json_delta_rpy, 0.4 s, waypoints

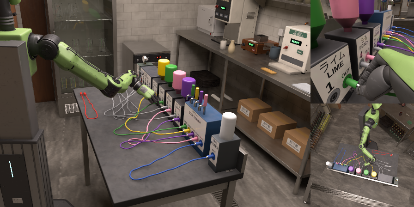R 341 -682 77, 24 -54 -81, -86 -51 9, 0, tips 15 37 124, 16 55 126, 7 45 63, -10 43 56. Base. Camera -1318 -587 845, 90 -5 -42, -3 -100 4

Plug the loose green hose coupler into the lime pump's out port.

{"arm": {"position": {"x": 0.1, "y": 4.0, "z": 0.0}, "rotation": {"roll": -0.3, "pitch": -0.7, "yaw": 0.4}, "grip": 0.20, "thumb": {"thumb_x": 0.7, "thumb_y": -15.2, "thumb_z": 0.3}, "index": {"index_x": -1.2, "index_y": 16.3, "index_z": -0.7}, "middle": {"middle_x": 0.0, "middle_y": -1.1, "middle_z": 10.1}, "ring": {"ring_x": 0.1, "ring_y": -2.2, "ring_z": 10.4}}, "base": {"forward": -0.1, "left": 0.0, "turn_left": 0.0}}
